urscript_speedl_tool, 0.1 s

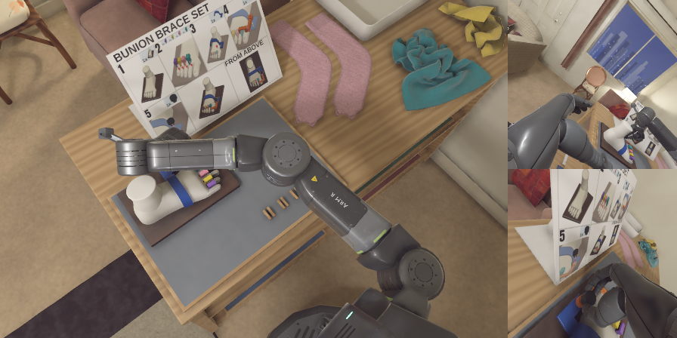R -197 942 462, 0 100 0, 52 0 85, 20, tips 15 28 124, 24 63 125, 6 64 125, -10 43 56, -22 42 51. L -305 782 -35, 38 21 90, 92 -2 -38, 96, tips 15 12 123, 21 -106 124, 4 -106 125, -13 -107 122, -28 -104 102. Base. Camera 1019, 0 91 41, 100 0 0

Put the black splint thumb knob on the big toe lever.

speedl(in_tool([-0.001, 0.002, 0.009, -0.02, -0.01, -0.18]), a=5) # right
rq_move(196) # right
set_thumb([0.000, 0.000, 0.000]) # right
set_index([0.002, 0.011, 0.000]) # right
set_middle([0.000, 0.000, 0.000]) # right
set_ring([0.000, 0.000, 0.000]) # right
set_little([0.000, 0.000, 0.000]) # right
speedl(in_tool([0.002, 0.002, 0.003, 0.00, 0.00, 0.00]), a=5) # left
rq_move(0) # left
set_thumb([0.000, 0.000, 0.000]) # left
set_index([0.000, 0.000, 0.000]) # left
set_middle([0.000, 0.000, 0.000]) # left
set_ring([0.000, 0.000, 0.000]) # left
set_little([0.000, 0.000, 0.000]) # left
set_base([0.000, 0.000, 0.00])
